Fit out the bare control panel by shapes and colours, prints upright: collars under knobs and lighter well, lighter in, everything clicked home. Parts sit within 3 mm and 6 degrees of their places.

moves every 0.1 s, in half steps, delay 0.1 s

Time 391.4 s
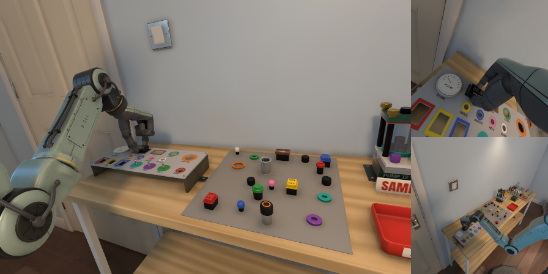C521 R433563427500600503543497590014t520533648i521577650m508554576r486552567e414548322

R500498500i500501500
R500496500t500499500i499501500
R501486498t500497500i499503500
R499476494t500496500i499504500
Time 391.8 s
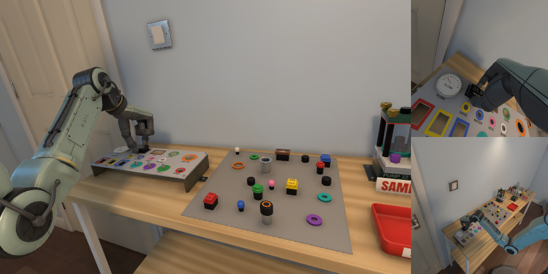C521 R433562427500600503543497590016t520531649i521579650m508554576r486552567e414548322

R493480486497500501500i500504500m500499503r500499502
R487490475t499500500i500502500m500498508r500497507
R486502470496500500500t500501500m500498509r500497508
R487512472m500499508r500498508
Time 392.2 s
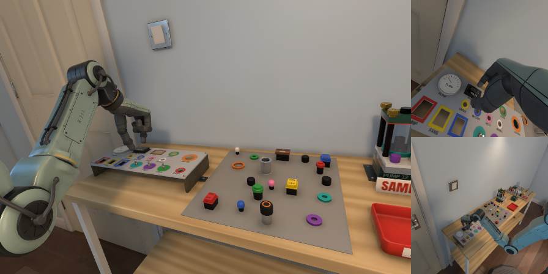C521 R432559424500600502543498590021t520528649i521583650m508553580r487550570e413548322

R491524485497500501500i499500499m500500505r500499506
R496530495
R500532500m500501502
R499540497
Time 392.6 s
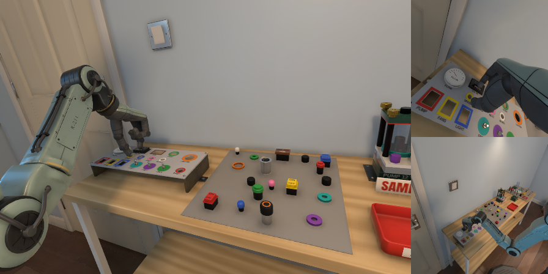C521 R430561421500600502543498590019t520529649i520582649m508552588r487548579e412549318

R498540496i500502502
R499538494i499503502
Ri499504502
Ri499504502
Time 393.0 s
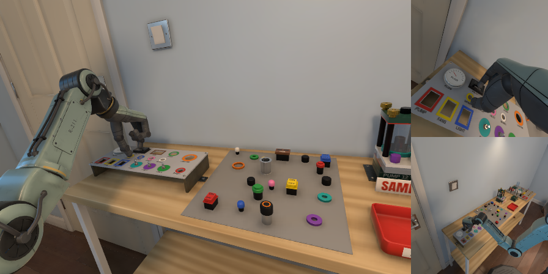C521 R430562421501600505543495590019t520529649i520581649m508553589r487548579e412549316

R499534497i499505502
R500514496
R508492495i499506502
R538470496
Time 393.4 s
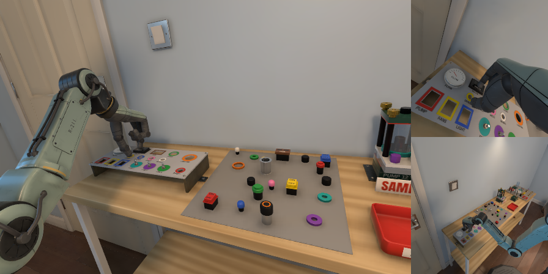C521 R430562421501600504543496590020t520529649i520583650m508553589r487548579e412549316

R570452495i500501500
R591462488i500497499
R603484488
R607498489
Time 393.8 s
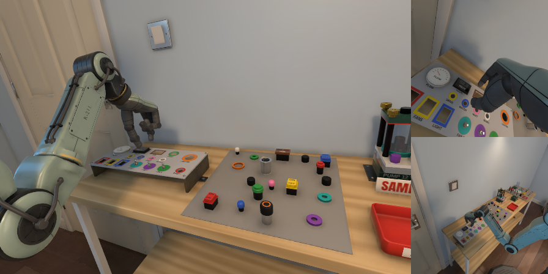C521 R443554419500600500543500590021t520529649i520586651m508553589r487548579e417548322

R609500490
R609500487
R609498487
R607500489
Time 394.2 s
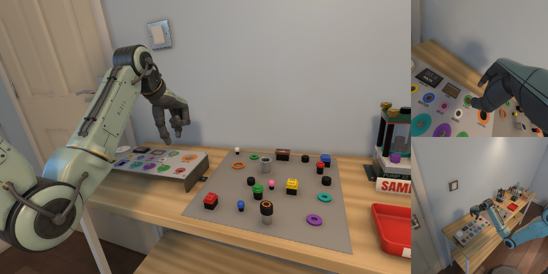C521 R467554416500600500543500590021t520529649i520584650m508553589r487548579e426546324

R607500489
R607500489
R609500487
R609500487
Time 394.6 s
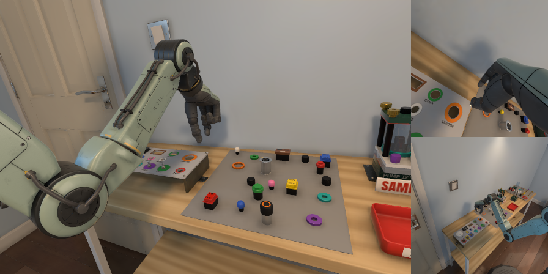C521 R491554413499600500543500590021t520529649i520584650m508553589r487548579e437542327

R607500489
R606500488
R606498488
R607498489
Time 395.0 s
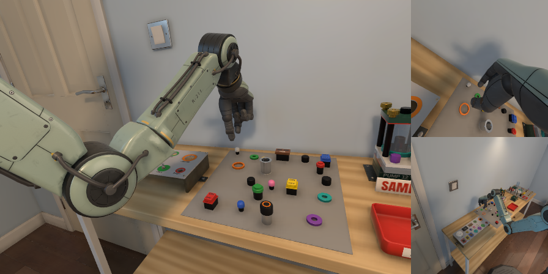C521 R515554410499600500543500590021t520529649i520584650m508553589r487548579e450536330

R607500489
R603508488
R593518489
R561538494
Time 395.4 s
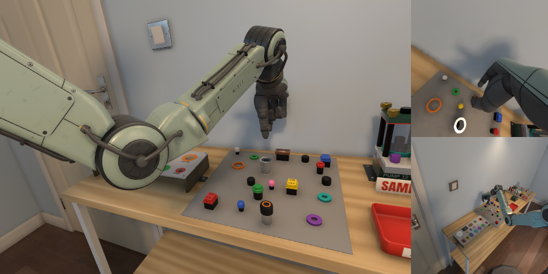C521 R539555408499600500543501590021t520529649i520584650m508553589r487548579e465527332

R524554499
R504552500
R499538502
R497520501
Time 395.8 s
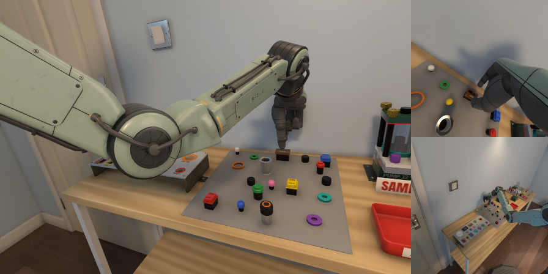C521 R547564406499600500543500590021t520529649i520584650m508553589r487548579e468524331

hold
hold
hold
hold
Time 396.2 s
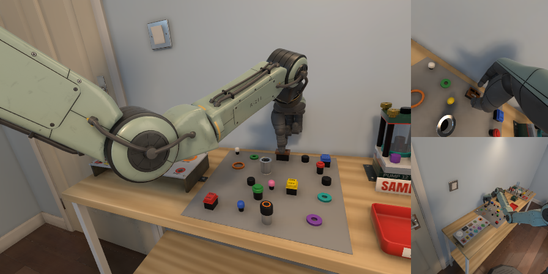C521 R547567407500600500543500590021t520529649i520584650m508553589r487548579e468525331

R500508500
R500516500500498500500
R500520500
R500516500500498500500
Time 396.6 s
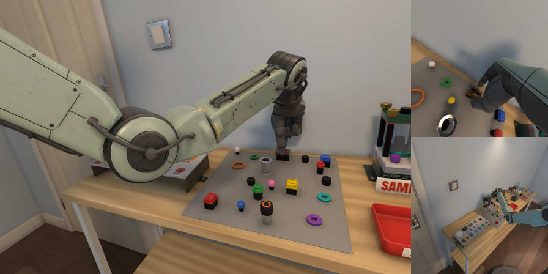C521 R547569407500600500543500590021t520529649i520584650m508553589r487548579e468525331

R500510500
hold
R500500500
hold
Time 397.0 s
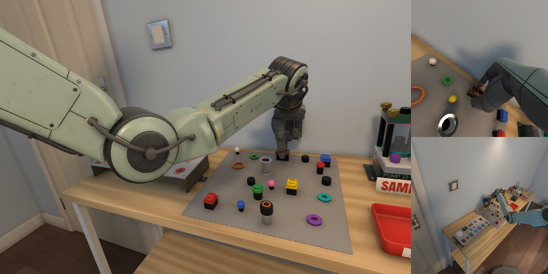C521 R547571407500600500542500591021t520529649i520584650m508553589r487548579e468525331

Rt500501500i501497500
Rt500504500i501494500
Ri501494500
Rt499504500i500494500
Rt499504500i500494500
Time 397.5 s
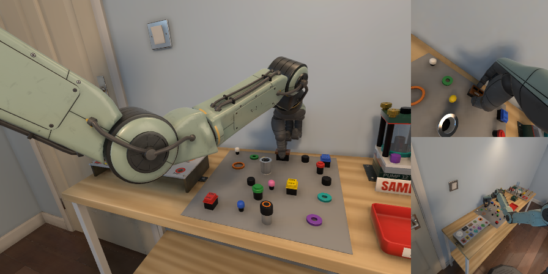C521 R547571407500600500542500591014t520532649i521579650m508553589r487548579e468525331

Rt500504500i501494500
Rt500501500i500497499
Rt501507498i501492497m500500498r500500498
Rt501513496i502487495m500500496r500500496
